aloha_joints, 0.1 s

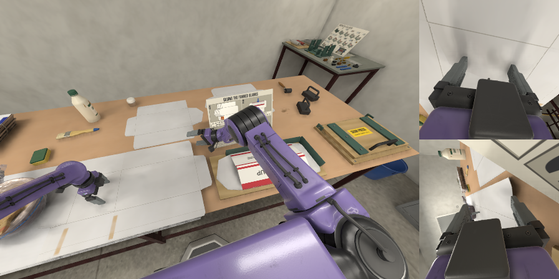R joints 101 -11 -15 71 -86 77 94, 649 -88 930, 45 80 -40, -2 -44 -90, 94. L joints 97 60 50 86 -65 -67 -51, 506 402 861, 0 0 -100, -100 4 0, 94. Torso joints 833. Base. Head -17 50. Camera 121 -23 1545, 62 -19 -76, -29 -96 0
[1.688, 1.041, 0.881, 1.499, -1.137, -1.163, -0.894, 0.99, 1.766, -0.186, -0.262, 1.245, -1.509, 1.339, 1.649, 1.00, 0.833, 0.000, 0.000, 0.000, -0.294, 0.871]

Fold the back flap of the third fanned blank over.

[1.669, 1.030, 0.880, 1.486, -1.138, -1.143, -0.902, 1.00, 1.748, -0.184, -0.267, 1.212, -1.510, 1.330, 1.670, 1.00, 0.832, 0.000, 0.000, 0.000, -0.294, 0.871]
